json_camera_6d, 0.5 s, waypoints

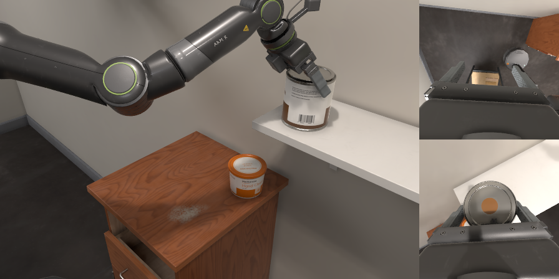R 220 -132 791, 59 55 59, 35 49 -80, 110. L -839 -726 1388, 1 85 53, 70 37 -61, 110. Camera 723, -1 -85 -53
{"right": {"position": [0.220, -0.132, 0.791], "rotation": [0.730, -0.676, -0.102, 0.346, 0.494, -0.797], "gripper": 0.110}, "left": {"position": [-0.839, -0.726, 1.388], "rotation": [0.711, -0.379, 0.593, 0.704, 0.371, -0.606], "gripper": 0.110}}

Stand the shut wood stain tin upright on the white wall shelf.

{"right": {"position": [0.153, -0.173, 0.752], "rotation": [0.732, -0.674, -0.102, 0.346, 0.496, -0.797], "gripper": 0.110}, "left": {"position": [-0.839, -0.726, 1.387], "rotation": [0.711, -0.379, 0.592, 0.703, 0.370, -0.607], "gripper": 0.110}}
